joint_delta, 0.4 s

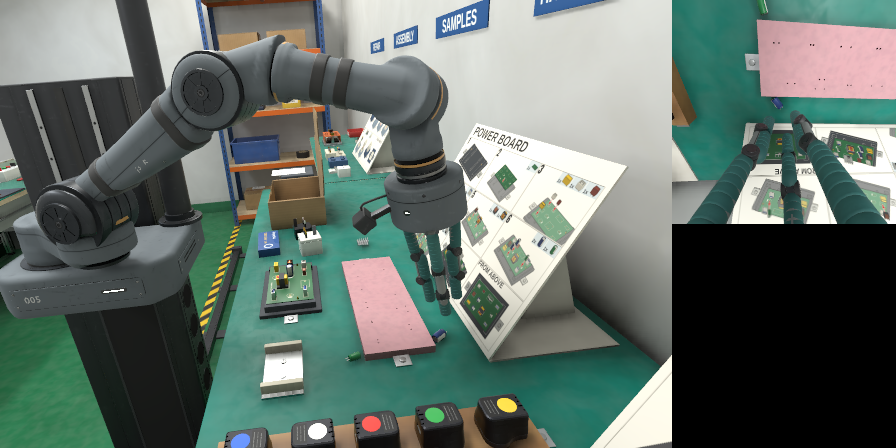R joints -46 -28 50 54 -15 79 -85, 278 629 70, -7 19 -98, -71 -70 -9, 30. Torso joints 664. Base. Camera 775 440 396, -93 7 -36, 10 99 -7

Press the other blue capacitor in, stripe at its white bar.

R515484528513523442493500 B500500500
